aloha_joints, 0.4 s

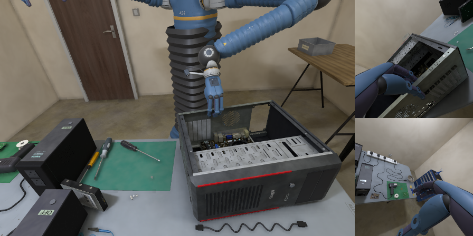R joints 106 19 -83 75 -109 84 -124, 871 13 627, 0 0 -100, 100 0 0, 116, tips 15 -27 139, 23 111 142, 6 111 142, -11 112 137. L joints 81 88 -104 117 38 -72 101, 543 647 165, 1 2 -100, -57 -82 -2, 1, tips 16 -29 146, 25 -45 143, 5 -46 141, -10 -45 139. Torso joints 472. Camera 1057 1096 598, -50 -67 -55, -76 64 -9
[1.420, 1.532, -1.821, 2.040, 0.661, -1.259, 1.757, 0.01, 0.016, -0.029, 0.146, 0.025, -0.045, 0.143, 0.005, -0.046, 0.141, -0.010, -0.045, 0.139, 1.849, 0.335, -1.457, 1.315, -1.904, 1.472, -2.165, 1.00, 0.015, -0.027, 0.139, 0.023, 0.111, 0.142, 0.006, 0.111, 0.142, -0.011, 0.112, 0.137, 0.472]

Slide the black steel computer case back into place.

[1.406, 1.568, -1.819, 2.099, 0.661, -1.248, 1.745, 0.00, 0.016, -0.053, 0.143, 0.016, -0.023, 0.131, 0.005, -0.037, 0.137, -0.009, -0.036, 0.134, 1.849, 0.336, -1.456, 1.316, -1.904, 1.472, -2.165, 1.00, 0.015, -0.027, 0.139, 0.023, 0.111, 0.142, 0.006, 0.111, 0.142, -0.011, 0.111, 0.137, 0.472]
